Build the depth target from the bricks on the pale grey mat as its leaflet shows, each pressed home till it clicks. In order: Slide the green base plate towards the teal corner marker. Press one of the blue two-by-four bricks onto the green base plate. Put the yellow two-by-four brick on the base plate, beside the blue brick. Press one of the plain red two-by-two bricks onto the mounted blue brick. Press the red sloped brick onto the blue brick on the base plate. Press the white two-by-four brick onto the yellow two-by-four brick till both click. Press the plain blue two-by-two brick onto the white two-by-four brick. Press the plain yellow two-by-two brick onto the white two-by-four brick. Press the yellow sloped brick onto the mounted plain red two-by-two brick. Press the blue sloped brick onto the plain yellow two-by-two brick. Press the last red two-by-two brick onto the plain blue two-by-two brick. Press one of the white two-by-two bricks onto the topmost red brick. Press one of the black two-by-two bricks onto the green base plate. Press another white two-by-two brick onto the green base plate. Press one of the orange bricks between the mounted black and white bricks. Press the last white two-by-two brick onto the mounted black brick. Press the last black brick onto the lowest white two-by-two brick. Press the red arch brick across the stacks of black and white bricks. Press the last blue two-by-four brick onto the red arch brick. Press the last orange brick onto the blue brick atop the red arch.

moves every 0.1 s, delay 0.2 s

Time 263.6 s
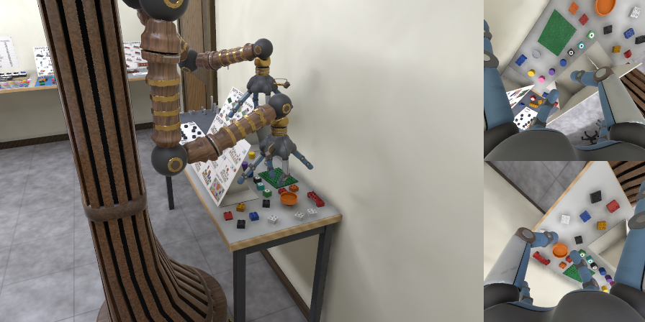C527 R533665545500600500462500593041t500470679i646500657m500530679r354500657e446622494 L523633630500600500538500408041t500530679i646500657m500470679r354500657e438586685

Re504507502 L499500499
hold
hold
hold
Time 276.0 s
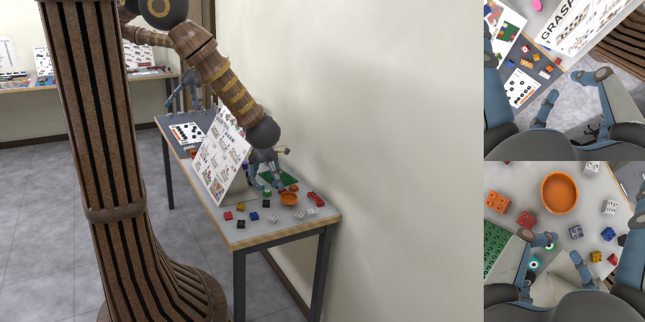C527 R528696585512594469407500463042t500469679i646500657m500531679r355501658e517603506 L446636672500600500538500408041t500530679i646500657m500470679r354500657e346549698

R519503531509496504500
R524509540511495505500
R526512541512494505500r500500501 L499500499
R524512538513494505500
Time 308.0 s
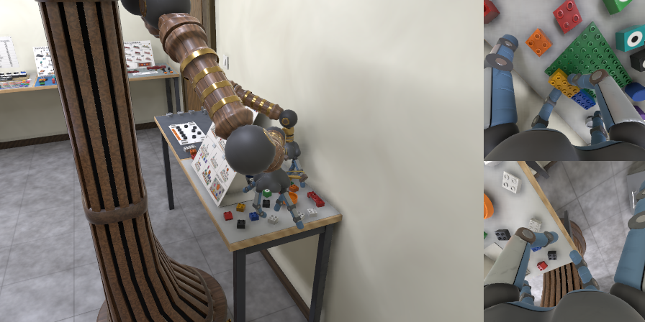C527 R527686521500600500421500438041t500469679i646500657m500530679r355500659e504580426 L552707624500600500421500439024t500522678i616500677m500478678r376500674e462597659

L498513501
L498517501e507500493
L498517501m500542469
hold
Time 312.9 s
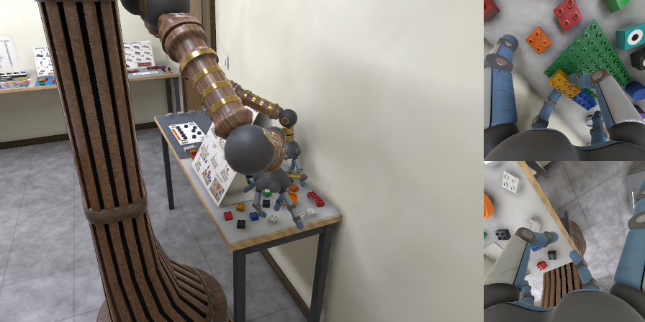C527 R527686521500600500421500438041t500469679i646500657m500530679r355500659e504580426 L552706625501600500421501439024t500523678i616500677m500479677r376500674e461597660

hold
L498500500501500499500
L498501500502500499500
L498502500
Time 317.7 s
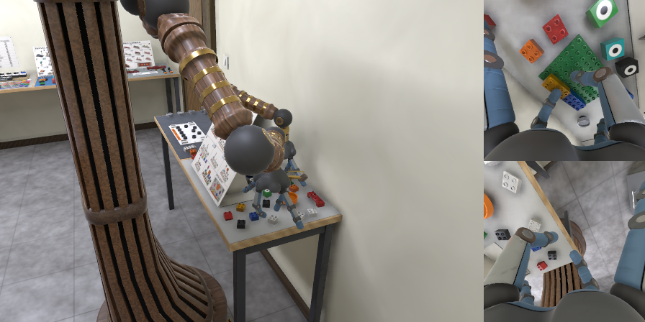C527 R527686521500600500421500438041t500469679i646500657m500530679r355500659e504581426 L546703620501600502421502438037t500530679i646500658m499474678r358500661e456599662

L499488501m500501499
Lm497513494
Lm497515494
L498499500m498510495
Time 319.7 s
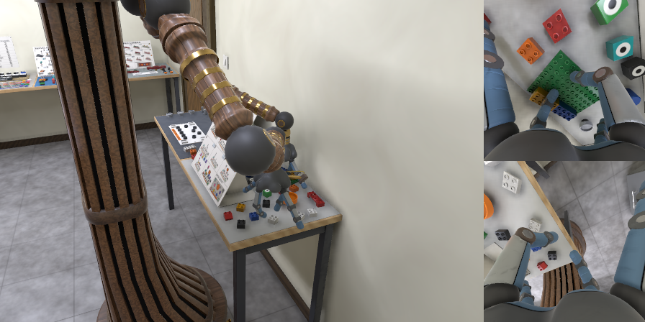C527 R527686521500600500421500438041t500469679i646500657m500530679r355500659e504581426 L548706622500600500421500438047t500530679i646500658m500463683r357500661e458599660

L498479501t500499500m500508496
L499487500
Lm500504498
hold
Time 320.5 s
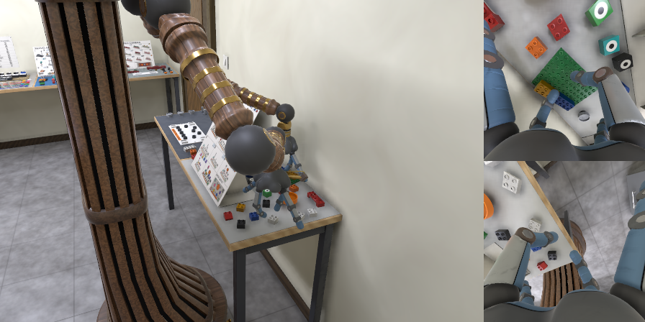C527 R527686521500600500421500438041t500469679i646500657m500530679r355500659e504580426 L548699621500600500421500438041t500530679i646500658m500469679r357500661e457598663

R490499480 L511496487493499495500
R488500475e487489482 L515497481491499493500
R487500471e484487480 L519496478490498491500
R486499470e484485480 L520496477489498490500
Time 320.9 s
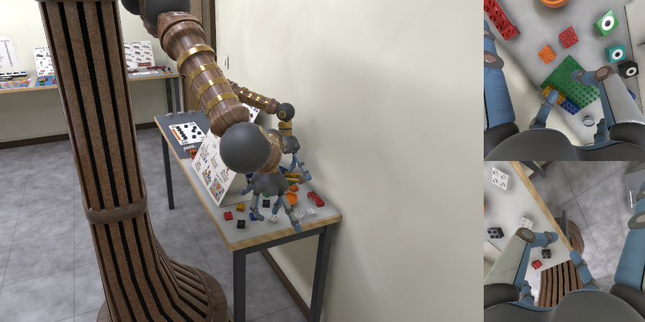C527 R523686513500600500421500438041t500469679i646500657m500530679r355500659e499576419 L553697615507599491422500438044t500532679i646500658m500468679r357500661e456598662

R487499474e487486483 L517497481490499492500r495500496
R490499480e491489488 L513498485492499493500
R493499486e494492492 L509499490495499494500r497500497
R495500492 L505499493496499496500
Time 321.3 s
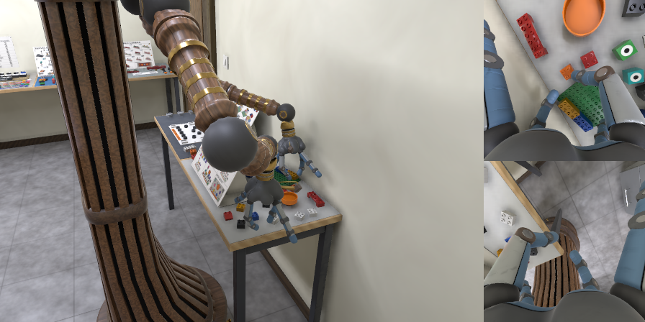C527 R518686501500600500421500438041t500469679i646500657m500530679r355500659e492570411 L562696606519595477423500436044t500532679i646500658m500468679r355500658e455601659

R497500496
hold
L499499500
hold
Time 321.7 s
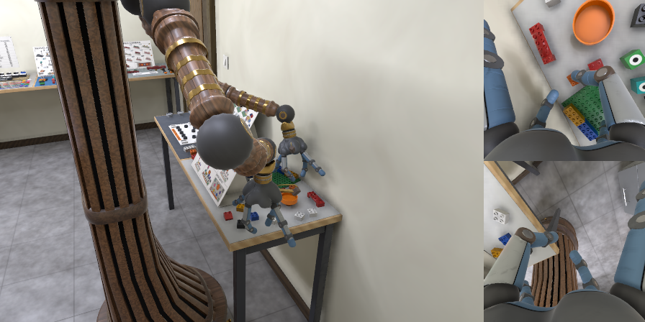C527 R517686499500600500421500438041t500469679i646500657m500530679r355500659e491568409 L564696604522594474424500435044t500532679i646500658m500468679r354500657e454602658

hold
hold
R498499501
hold
hold
R499499501
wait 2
L499507501
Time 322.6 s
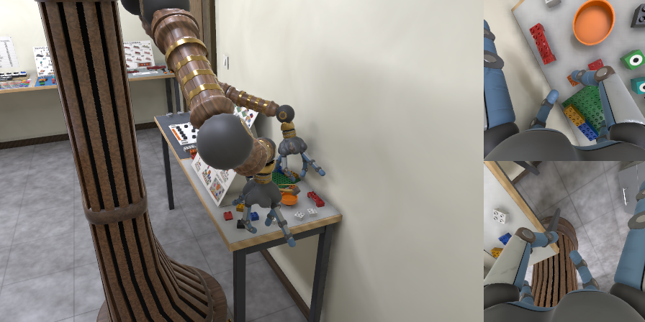C527 R517686499500600500421500438041t500469679i646500657m500530679r355500659e491568409 L564696604522594474424500435044t500532679i646500658m500468679r354500657e454602658

L500514500
L500514500
L499510501
L498506501
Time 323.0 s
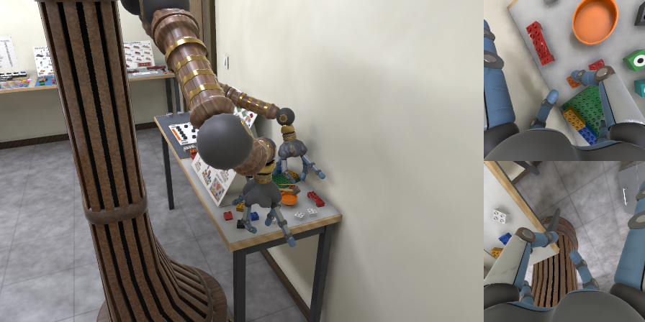C527 R517686499500600500421500438041t500469679i646500657m500530679r355500659e491568409 L564701604522594474424500435044t500532679i646500658m500468679r354500657e455602656

L498504500
L497502499
L495501499r501500501
L493501497499498499500e496502501
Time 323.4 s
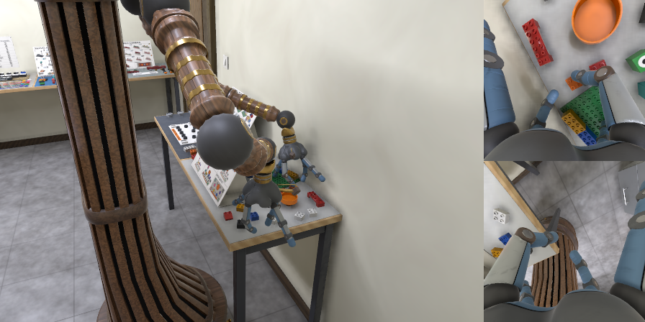C527 R517686499500600500421500438041t500469679i646500657m500530679r355500659e491568409 L564703603522594475424500436044t500532679i646500658m500468679r353500657e456602655

L491501495499497499500
L489500493499497499500r502501502
L487500491498497499500
L489500492498497500500r503501503
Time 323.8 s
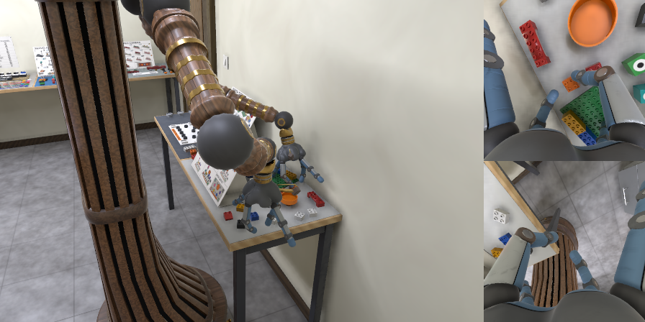C527 R517686499500600500421500438041t500469679i646500657m500530679r355500659e491568409 L561703601523594476425501433044t500532679i646500658m500468679r352499656e453604655

L491500494499497500500
L494500496
L496500498499499499500
L497498500r503501503
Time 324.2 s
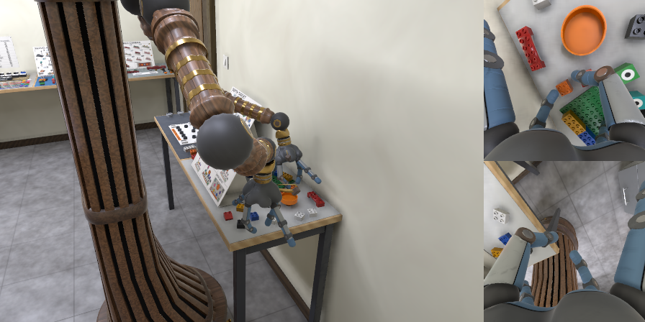C527 R517686499500600500421500438041t500469679i646500657m500530679r355500659e491568409 L558703599523594476428500431044t500532679i646500658m500468679r353499657e449606654

L498495500r503502503
L498489500r503502502
L499483500r500501500
L499488501r497499497
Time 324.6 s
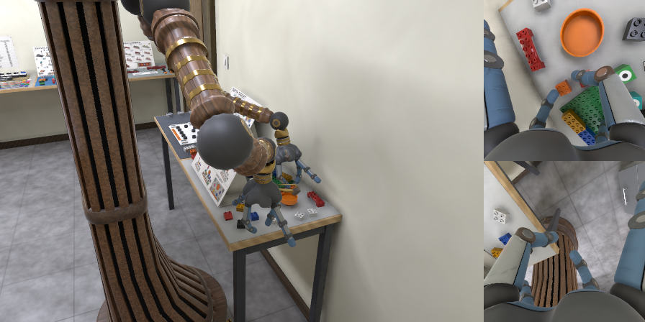C527 R517686499500600500421500438041t500469679i646500657m500530679r355500659e491568409 L557699598523594476428500431044t500532679i646500658m500468679r358501661e448607655

Lr495499496
Lr496499496
hold
R499499499500501500500 L499498499t500499499m500502499r499500499
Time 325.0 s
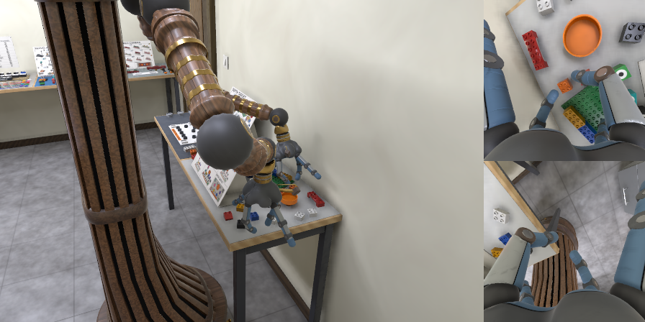C527 R517686499500600500421500438041t500469679i646500657m500530679r355500659e491568409 L557698598524594475428500431044t500532679i646500658m500468679r355500659e447606656

R498499493500503500500 L502496494t500498500m500501500e508497500
R497499485500507500500 L506495486m500501500e514495497
R497500476500511500500e484490488 L510494476500501500500e521494490
R497500467500514500500e490479485 L513494467500502500500e526493485
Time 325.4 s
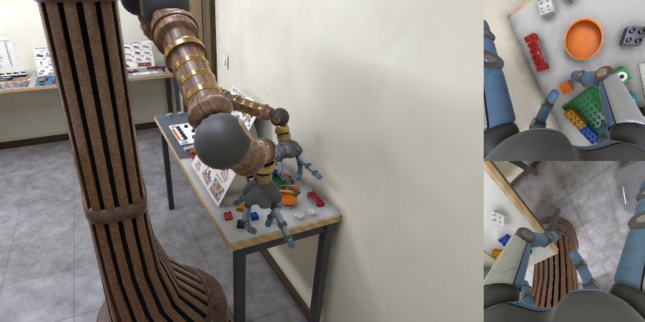C527 R517686496500600500418500443041t500469679i646500657m500530679r355500659e488567407 L559697595524594475428500431042t500530679i646500658m500469679r354500658e450606655

R496499459500518500500e485475481 L516494462e530492481
R495499455500521500500e484471481 L517493462500501499500e530490480
R495499456500520500500e481474483 L514493466500502499500
R496499461500518500500e475483486 L511495474
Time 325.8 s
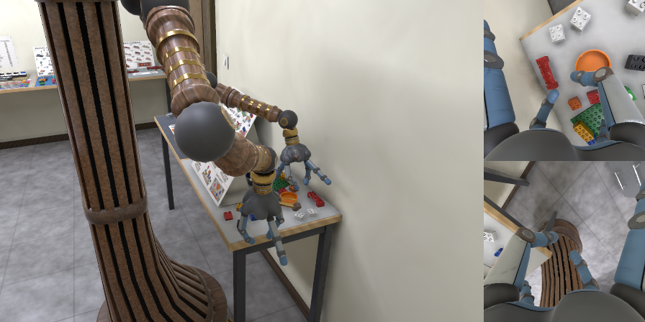C527 R515686475500600500404500471041t500469679i646500657m500530679r355500659e481557399 L567694577522594475426500433041t500530679i646500658m500469679r354500658e463602647

R496499468500515500500 L508496483
R497498475500511500500e487488493 L504497489
R497499483499508500500e495491496 L501498495
R498499489499505500500e498495498 L499499499
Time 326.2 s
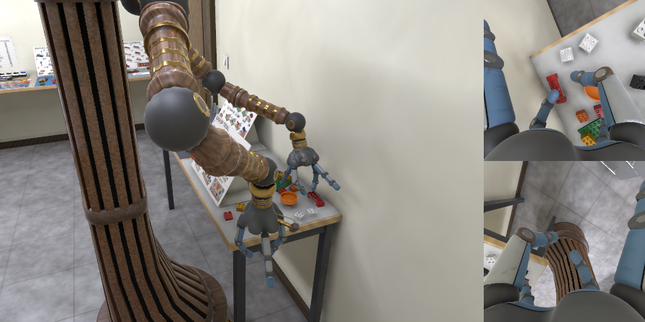C527 R514686463500600501401500490041t500469679i646500657m500530679r355500659e471550394 L571693570523594475426500433041t500530679i646500658m500469679r354500658e469599642

R499499495e500498499 L499499501
Re502499500
hold
hold
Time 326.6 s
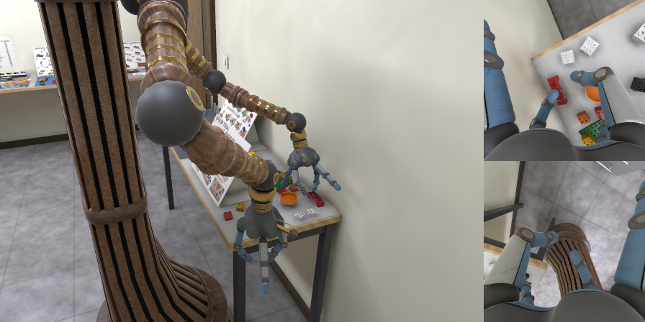C527 R514685460500600500400500494041t500469679i646500657m500530679r355500659e470548393 L571693570523594475426500433041t500530679i646500658m500469679r354500658e469599642

L498508500
L498515500
L498514500
L498510500
L498506500
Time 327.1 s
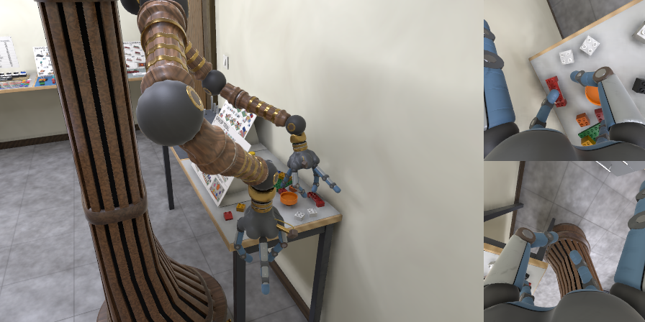C527 R514686460500600500400500494041t500469679i646500657m500530679r355500659e470548393 L571697569523594475426500433041t500530679i646500658m500469679r354500658e469600639

L498503500
L498502499
L497502497
L496501495
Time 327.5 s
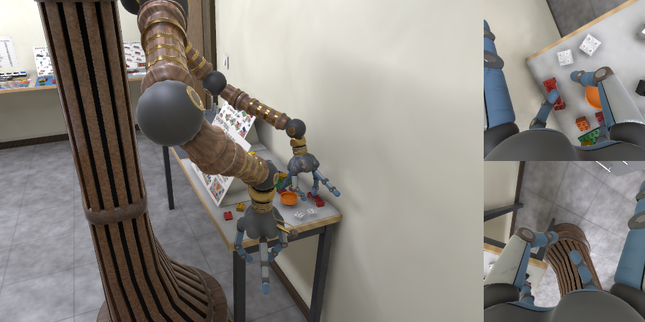C527 R514686460500600500400500494041t500469679i646500657m500530679r355500659e470548393 L571699569522594476425500433041t500530679i646500658m500469679r354500657e470600638

L494500493498500499500
L492500491
L491500490
L487500487r503501502
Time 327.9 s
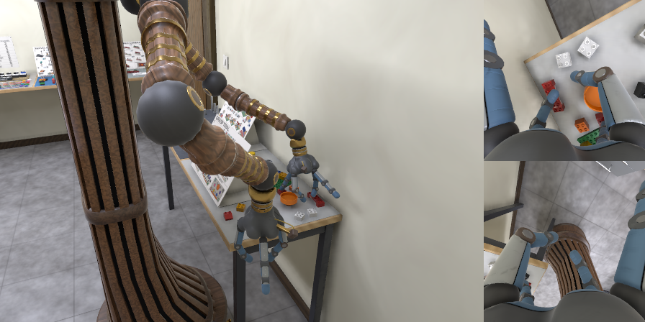C527 R514686460500600500400500494041t500469679i646500657m500530679r355500659e470548393 L569700567522595476425500434041t500530679i646500658m500469679r352499656e470601637

L485500485e493505499
L485500485r504501503
L487500487
L489500490r502501502
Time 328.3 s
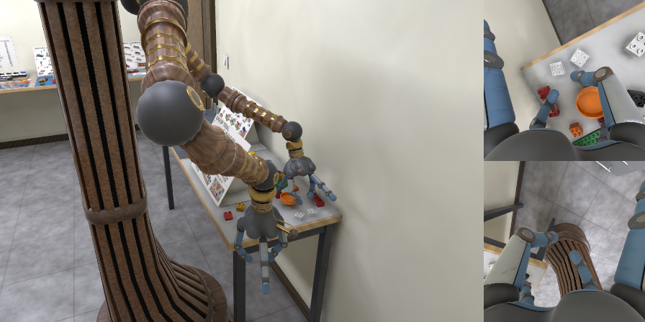C527 R514686460500600500400500494041t500469679i646500657m500530679r355500659e470548393 L564700560522594476425500434041t500530679i646500658m500469679r353500656e467603637

L493501493
L496500496
Lr504501504
L498500500
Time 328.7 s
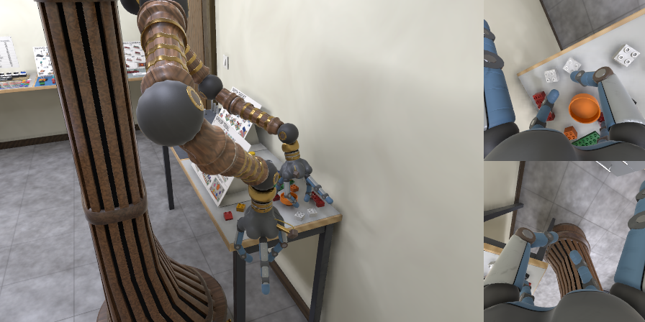C527 R514686460500600500400500494041t500469679i646500657m500530679r355500659e470548393 L561700557522595476425500434041t500530679i646500658m500469679r352500655e466604636

Lr505501505
L498499500r505501505
L499492500r505501505
L497485502499500499500r504501504
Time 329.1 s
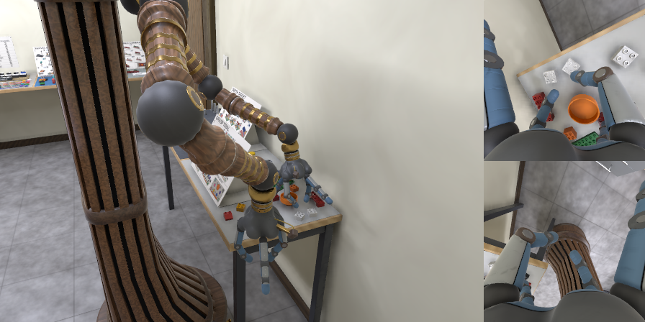C527 R514686460500600500400500494041t500469679i646500657m500530679r355500659e470548393 L561700557522595476425500434041t500530679i646500658m500469679r353500657e466604636

L489486512502504502500r501500500e499497513
L480491522506508505500r498499498e501494517
L473497532509510507500r496499496e500494518
L468502538511512508500r497499497e499493518
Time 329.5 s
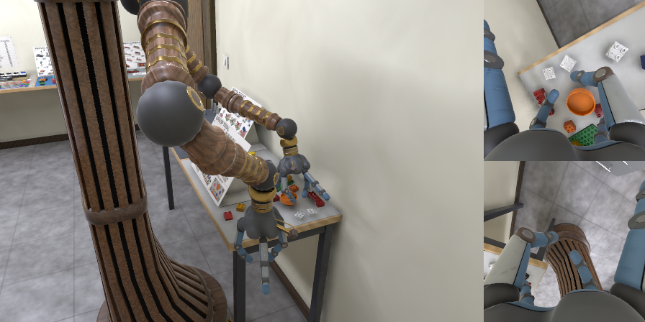C527 R514686460500600500400500494041t500469679i646500657m500530679r355500659e470548393 L556695562518596478421500438041t500530679i646500658m500469679r360501662e464603641

L468505537512512508500r497500497e500493516
L471506533511510507500e501494512
L476507527509508506500r494500494e502495508
L482508520507507505500
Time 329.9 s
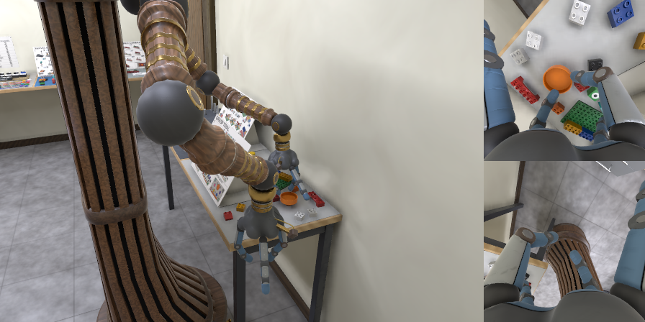C527 R514686460500600500400500494041t500469679i646500657m500530679r355500659e470548393 L543697578505600492412501453041t500530679i646500658m500469679r361500663e461602650

L488508513505505503500
L493507508503502502500
L496504504502501501500r494500495
hold
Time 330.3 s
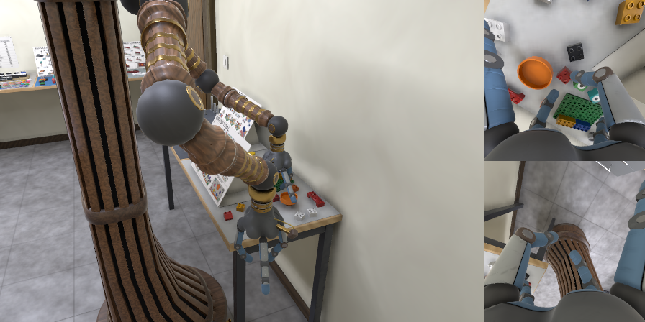C527 R514686460500600500400500494041t500469679i646500657m500530679r355500659e470548393 L537700584501600499409500459041t500530679i646500658m500469679r360500663e461601651

Lr497500497
Lr497500497
L499500500
L499506499500499500500r498500498
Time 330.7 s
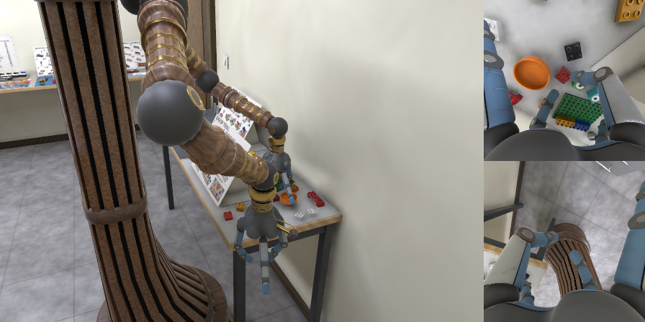C527 R514686460500600500400500494041t500469679i646500657m500530679r355500659e470548393 L537701585500600500408500460041t500530679i646500658m500469679r356500659e461601651

L500513497500498500500
L500515498500498500500
L499514500t500497500m500503500
L498511500t500494500m500505500
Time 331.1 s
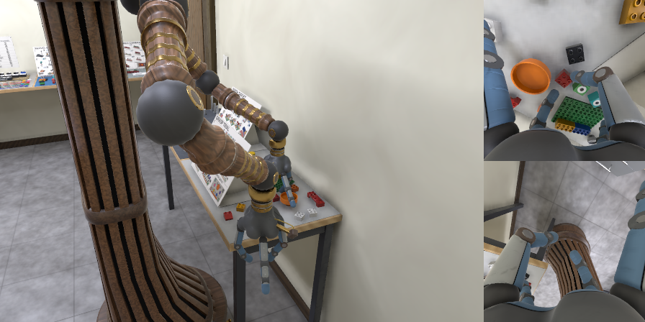C527 R514686460500600500400500494041t500469679i646500657m500530679r355500659e470548393 L537706584500600500409500458041t500530679i646500658m500469679r354500657e462602648

L498507500m500505500
Lt500494500m500506500
L499500501t500494500m500506500
Lt500497500m500503500
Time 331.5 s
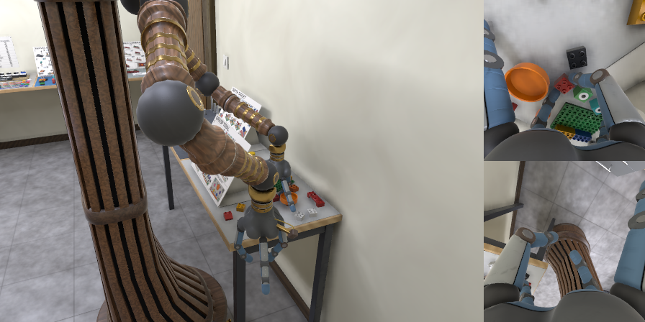C527 R514686460500600500400500494041t500469679i646500657m500530679r355500659e470548393 L537709584500600500409500458030t500524679i646500658m500474679r354500657e461603646

L499498501t500488493i498500501m500517490r503500503
L499492501t500477484i495500504m500533477r507500506e504497504
L499484502t500469477i492500507m500544465r508500506e503495508
L500475506500499500500t500470479i492500506m500543468r508500506e500495511
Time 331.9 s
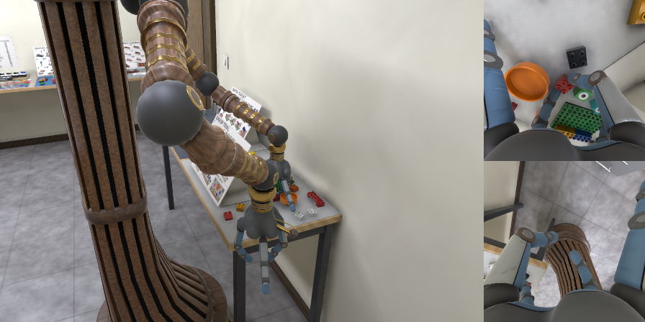C527 R514686460500600500400500494041t500469679i646500657m500530679r355500659e470548393 L537707584500600500409500458025t500521678i642500660m500477678r358500661e462602647

L500471513500497500500i492500506r508500506e498494515
L502475529500494500500i492500506r508500505
L505482543500492500500i492500505r508500505
L506490550500491501500i492500505r508500505
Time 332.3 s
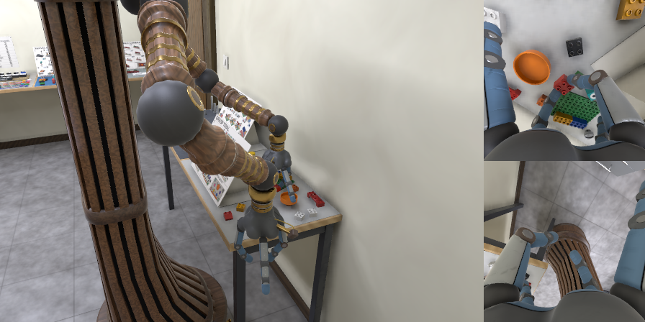C527 R514686460500600500400500494041t500469679i646500657m500530679r355500659e470548393 L538697590501600500412501453024t500521678i634500667m500477678r366500667e459600655

L506496552500490501500i492500505r508500505e491495519
L506500552500490500500i492500505r508500505e491494518
L506501551500490500500i493500504r509500504e492495515
L505502547500491500500i496500502r508500504e494496512
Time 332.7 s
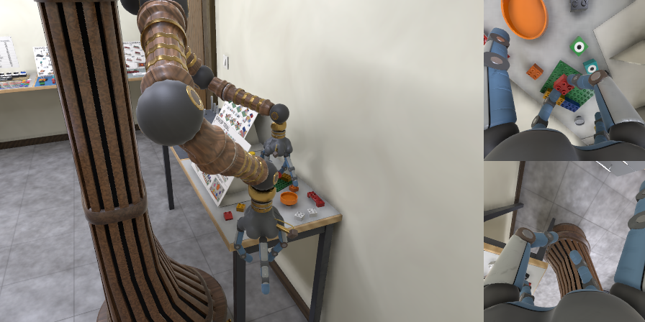C527 R514686460500600500400500494041t500469679i646500657m500530679r355500659e470548393 L541695613500600500419500441024t500521678i625500673m500477678r376500673e453599664

L504503542501492500500e495497509
L503503534501493500500i498500501m501543468e498497506
L502505526500495500500e499498504
L501507515500497500500e501499500
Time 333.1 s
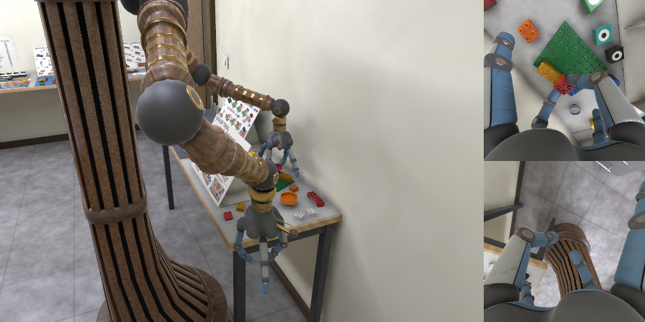C527 R514686460500600500400500494041t500469679i646500657m500530679r355500659e470548393 L544696632500600500428500431024t500521678i620500675m500477678r384500677e450597669

L500509506
L499507501
L498504500
hold
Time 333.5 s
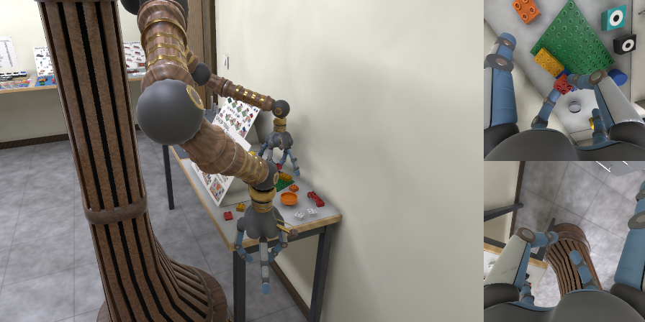C527 R514686460500600500400500494041t500469679i646500657m500530679r355500659e470548393 L544700636500600500430500429024t500521678i619500676m500477678r384500677e450598668

L499500501
hold
hold
L498500500500500499500
L498500499501499499500
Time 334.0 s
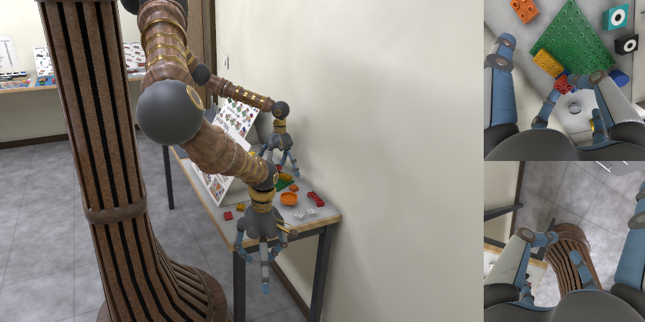C527 R514686460500600500400500494041t500469679i646500657m500530679r355500659e470548393 L544700636500600500430500429024t500521678i619500676m500477678r384500677e450598668

L498501499
L499502500
L499502501
L499501501
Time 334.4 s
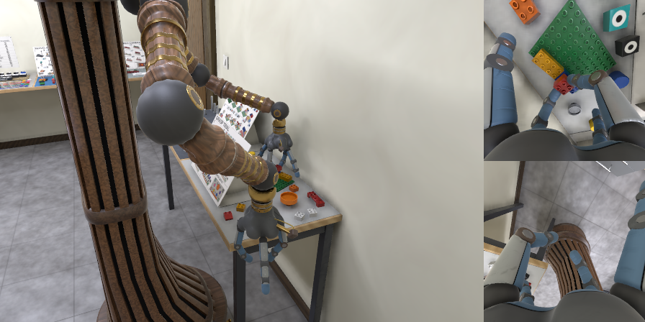C527 R514686460500600500400500494041t500469679i646500657m500530679r355500659e470548393 L544701635500600501430501428024t500521678i619500676m500477678r384500677e450598668

hold
L499500500
hold
hold
hold
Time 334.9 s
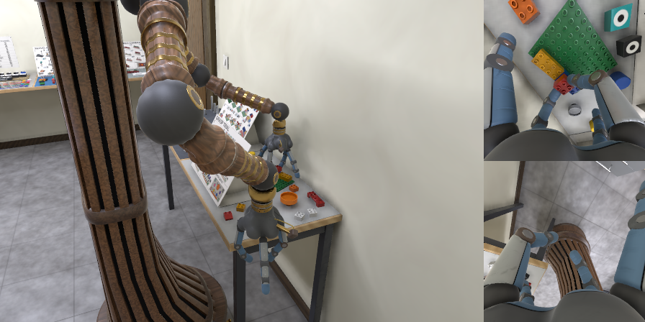C527 R514686460500600500400500494041t500469679i646500657m500530679r355500659e470548393 L544702635500600501430501428024t500521678i619500676m500477678r384500677e450598667

L498501501t500471481i499500500m499543467r501500500
L498502501
L499503501
L499504501i498500501
L499506501
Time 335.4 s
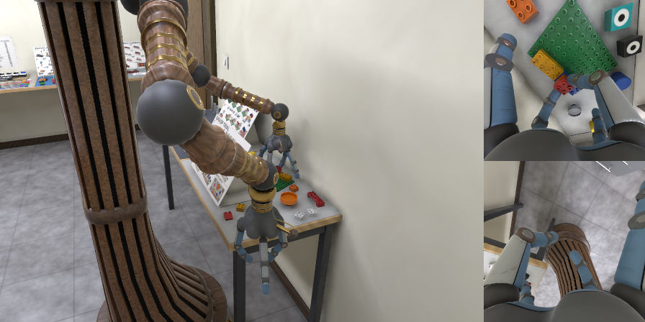C527 R514686460500600500400500494041t500469679i646500657m500530679r355500659e470548393 L544703635500600501430501428024t500521678i618500676m499477678r385500677e450599667

L499510500500501500500
L499513500
Lt500471480m501542469
L498512501
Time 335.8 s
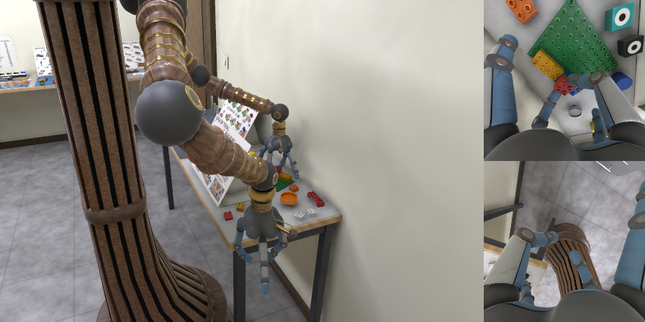C527 R514686460500600500400500494041t500469679i646500657m500530679r355500659e470548394 L544703635501600501430501429024t500521678i616500677m498477677r385500677e451598666

hold
hold
R499499501 L498505500
L498498500
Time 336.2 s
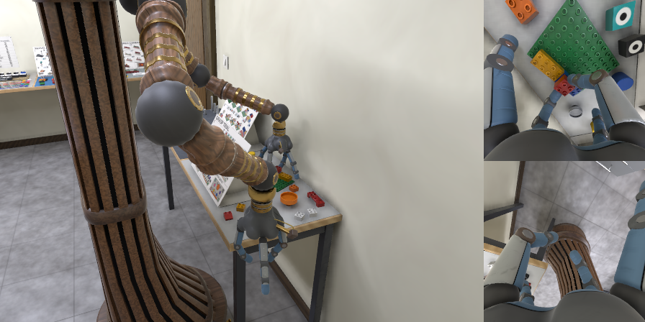C527 R514686460500600500400500494041t500469679i646500657m500530679r355500659e470549394 L544703635501600501429501429024t500521677i616500677m498478677r385500677e451599666

L498493500e499497505
L498488500
L498491500
L497499500
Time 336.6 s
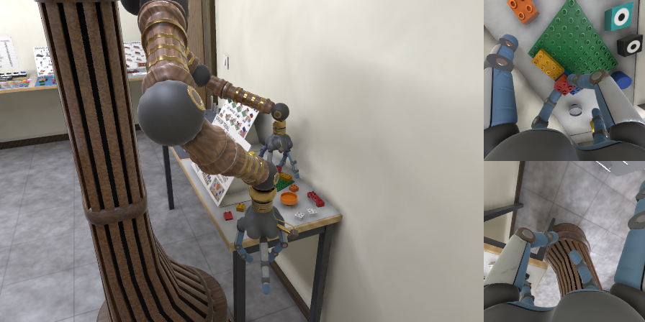C527 R514686460499600500400499494041t500469679i646500657m500530679r355500659e470548393 L544701636500600501430501429024t500521678i616500677m498478677r385500677e450598668

L498502500
hold
hold
hold
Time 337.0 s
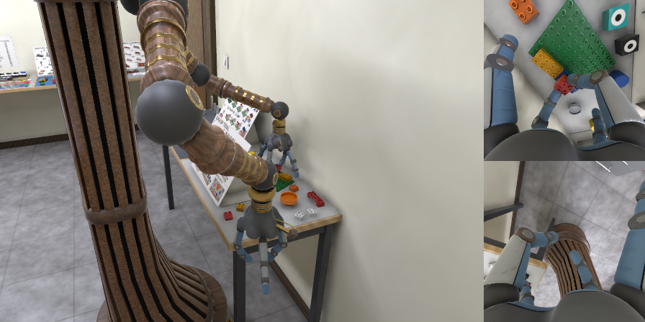C527 R514686460500600500400500494041t500469679i646500657m500530679r355500659e470548393 L544701635500600501430501429024t500522678i616500677m498478677r385500677e450598668

L499500500500502500500
L500500500500503500500
L500501501500502499500
L499503501
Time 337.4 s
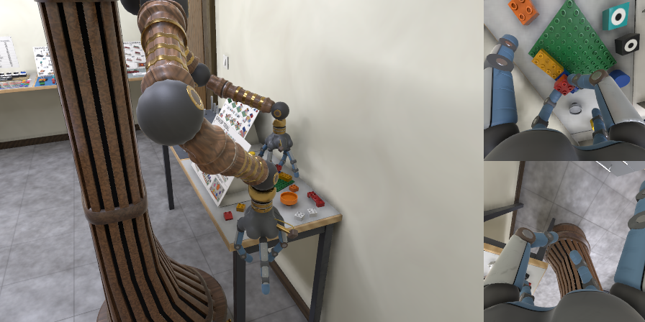C527 R514686460500600500400500494041t500469679i646500657m500530679r355500659e470548393 L544701635500600501428501431024t500522678i616500677m498478677r385500677e450598668

L499503500
L499501500
L499500501
hold
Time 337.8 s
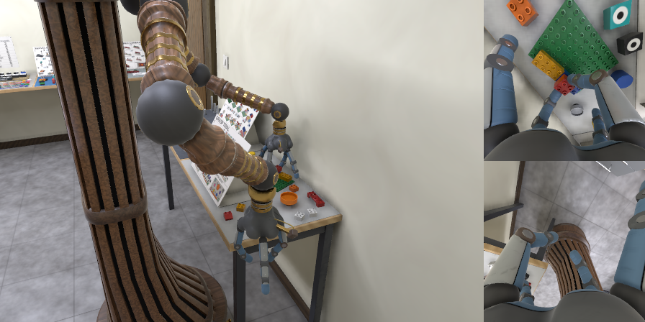C527 R514686460500600500400500494041t500469679i646500657m500530679r355500659e470548393 L545702635501600501427501431024t500521678i616500677m498478677r385500677e450598668

hold
L498500500500501500500
L498501500
L498502500
L499503501
L499504501
